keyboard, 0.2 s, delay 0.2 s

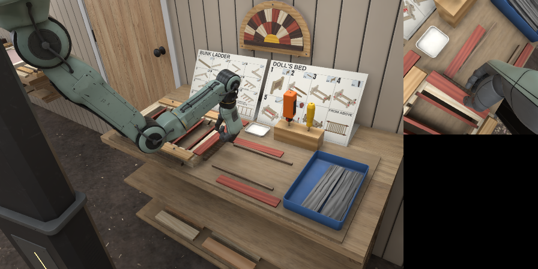R -4 714 1063, -54 72 43, 57 69 -45, 20, tips 20 36 148, 30 75 150, 8 75 150, -13 49 80. Camera 1642, -7 56 83, 99 12 0

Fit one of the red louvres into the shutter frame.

> a2 f10 w1 i2 j3
